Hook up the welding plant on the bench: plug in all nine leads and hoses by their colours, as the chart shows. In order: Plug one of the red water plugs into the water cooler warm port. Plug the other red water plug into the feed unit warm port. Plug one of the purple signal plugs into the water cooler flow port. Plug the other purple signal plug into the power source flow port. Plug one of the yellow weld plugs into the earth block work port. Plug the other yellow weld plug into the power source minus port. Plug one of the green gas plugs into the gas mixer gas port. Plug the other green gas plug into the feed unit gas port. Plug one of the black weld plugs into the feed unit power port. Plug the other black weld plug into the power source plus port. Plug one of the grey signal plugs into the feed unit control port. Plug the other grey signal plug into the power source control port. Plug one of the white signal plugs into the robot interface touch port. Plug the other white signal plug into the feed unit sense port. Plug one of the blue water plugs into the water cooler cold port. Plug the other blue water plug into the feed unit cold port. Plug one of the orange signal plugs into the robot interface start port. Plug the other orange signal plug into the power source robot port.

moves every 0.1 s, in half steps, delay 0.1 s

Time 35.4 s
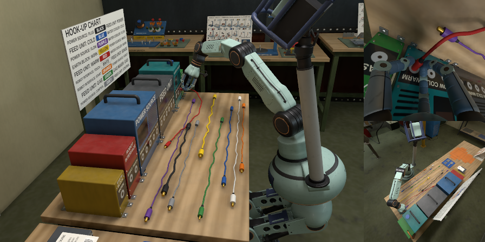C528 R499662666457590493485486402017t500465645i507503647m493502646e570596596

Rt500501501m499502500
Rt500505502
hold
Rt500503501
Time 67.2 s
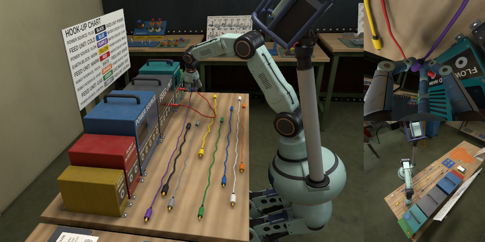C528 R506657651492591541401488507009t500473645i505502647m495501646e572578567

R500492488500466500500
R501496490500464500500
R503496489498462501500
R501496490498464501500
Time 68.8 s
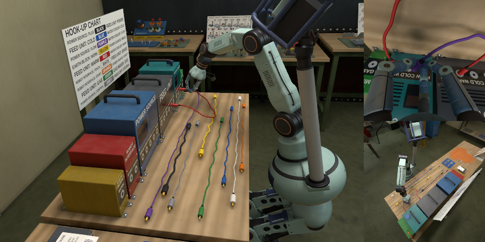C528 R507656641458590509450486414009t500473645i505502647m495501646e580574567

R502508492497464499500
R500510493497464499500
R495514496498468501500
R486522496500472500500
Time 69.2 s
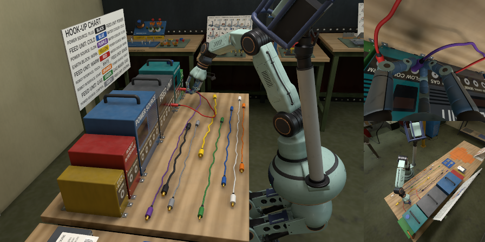C528 R507657639457590498472485405009t500473645i505502647m495501646e579575570

R478526502500482500500
R474528504
R483518503
hold
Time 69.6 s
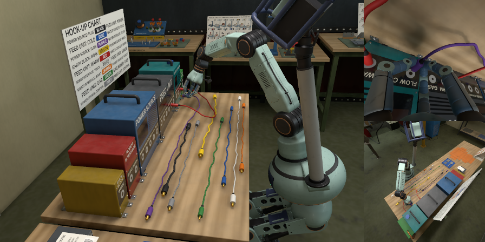C528 R502663639458590493482484403009t500473645i505502647m495501646e575579575

R500500500
hold
hold
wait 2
R488498503501496502500
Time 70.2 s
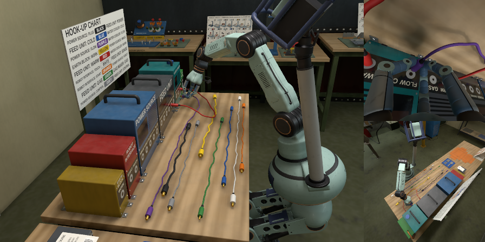C528 R502663639458590493482484403009t500473645i505502647m495501646e575579575

R477496504500494504500
R477498504500496504500
R481498504
R485498502
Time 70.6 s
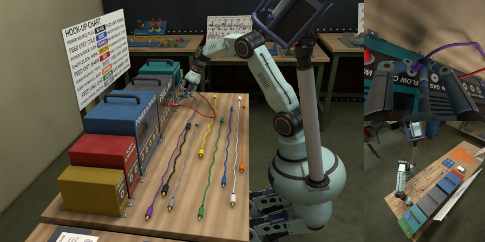C528 R498663640456589492485484402009t500473645i505502647m495501646e573581577

R489500502
hold
Rt500521491i470483474m529485475
Rt500524489i467482470m532483471
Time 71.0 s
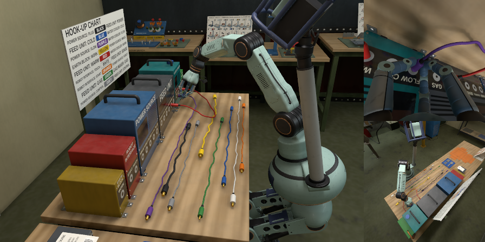C528 R496663640456589492485484402008t500474645i505502647m495501646e573582578

Rt500527487i465481466m534482467
R496500500
R492500502
R488500503t500526487
R483500503
R483500503
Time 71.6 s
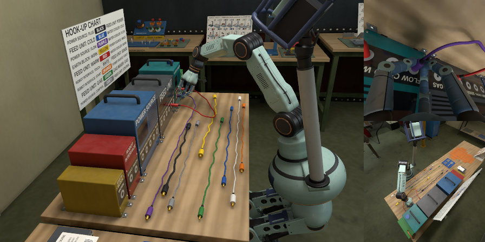C528 R495663641456589492485484402008t500474645i505502647m495501646e572582578

R480500502
R479500503501498502500
R483502503
hold
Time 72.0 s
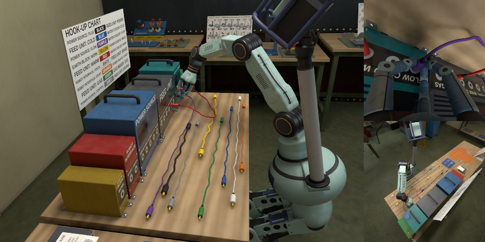C528 R494662641456589492485484402008t500474645i506502647m496502646e571584579

Ri464480465
hold
R488500500
R497500499
R508500498
R508500498
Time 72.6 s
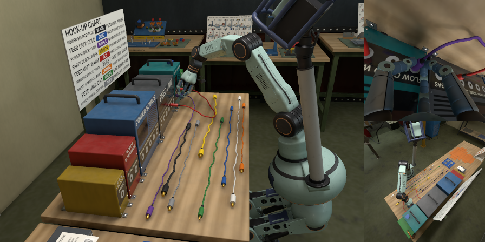C528 R494662641455589493485485402008t500474645i505502647m495501646e572583578

hold
hold
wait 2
Rt500488500i497499496m501501498
Rt500484499i504503499m496504500
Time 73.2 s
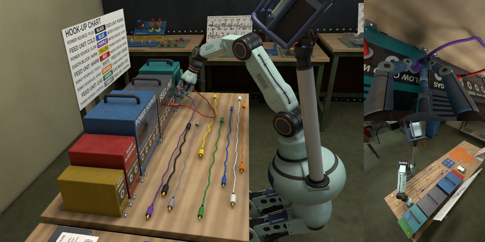C528 R494663641455589492486485402009t500472645i505502647m494501646e572583578

R504500500t500484499i504503500m497504500
Rt500491500
Rt500502502
Rt500506502
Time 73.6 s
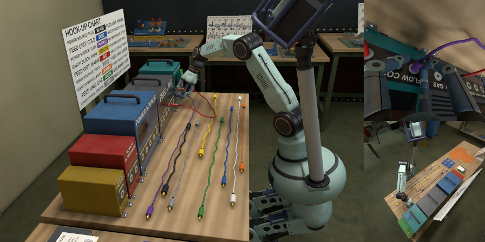C528 R495663641455589493486485402025t500457645i508504647m492505646e572582578

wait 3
Rt500501500
hold
hold
R508480498
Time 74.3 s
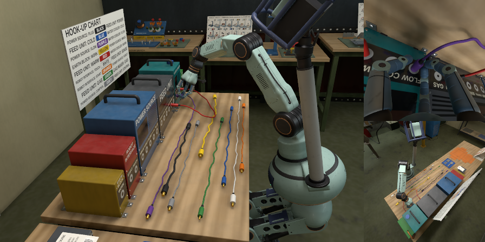C528 R495663641455589492486485402021t500464646i508504647m492505646e572582578

R519458493
R540444486500502500500
R553440476499504498500
R534454443498510492500
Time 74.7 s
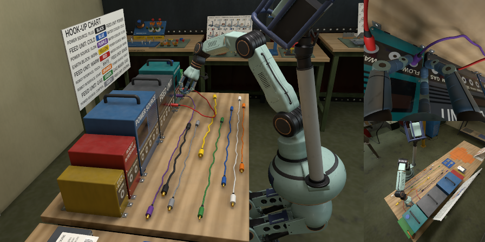C528 R499655639455589493485485402021t500464646i508504647m492505646e576579574

R504476412496516489500
R484490398495520487500
R480496396495520487500
R477496395495520487500
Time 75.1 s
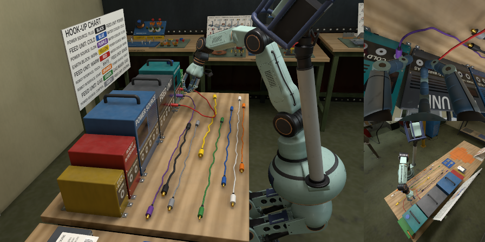C528 R503648622461592495473484405021t500464646i508505647m492505646e582571561

R477496398493522488500
R477496395491522489500
R478496397491520489500
R478496397490522487500
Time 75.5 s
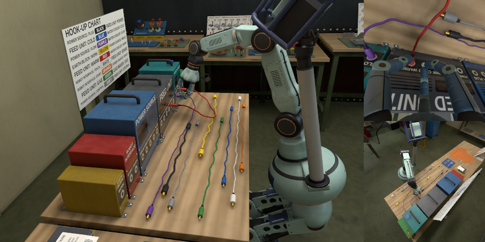C528 R498647596470595497454483413021t500464646i508505647m492505646e587568550

R478498399490522487500
R478498399489520490500
R478498397489520490500
R477500395489522490500
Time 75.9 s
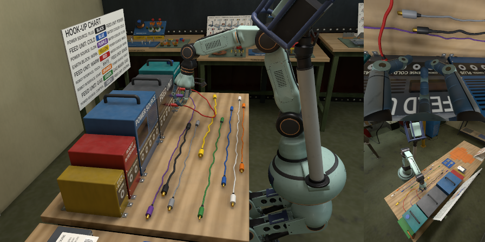C528 R494647576477597496441483421021t500464646i508505647m492505646e587567548

R477502398488522491500
R478502399489522493500
R479504398489520493500
R479506398486520492500
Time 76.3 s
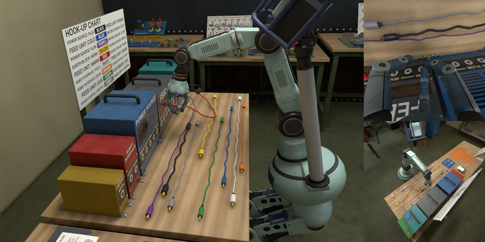C528 R489647550484598492426483435021t500464646i508505647m492505646e583569545

R478506399486522492500
R479508398486522492500
R479508398487520494500
R480510400487520494500
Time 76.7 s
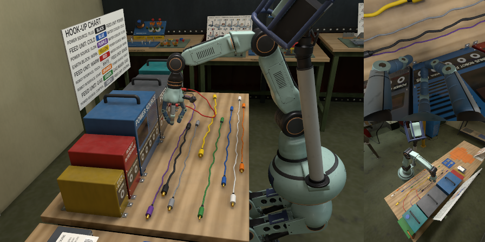C528 R485649527488598485415483450021t500464646i508505647m492505646e577571542

R480510400485520495500
R480510400485520495500
R480512400485520495500
R480514400485520497500
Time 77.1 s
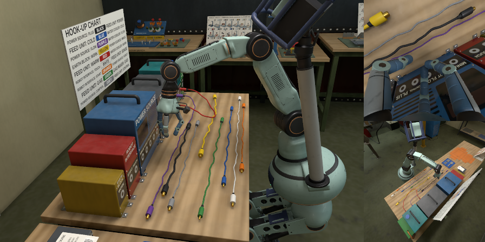C528 R482650508490597479409483463021t500464646i508505647m492505646e571574539

R481514402485522497500
R481514402485522497500
R480516400485520497500
R482516399485520497500
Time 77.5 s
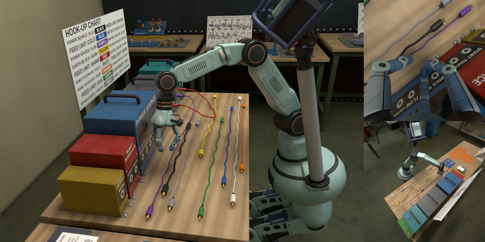C528 R478654482489595470403483483021t500464646i508505647m492505646e563579531

R481516402486520499500
R480516400486520499500
R482516399484520500500
R482516399484520500500
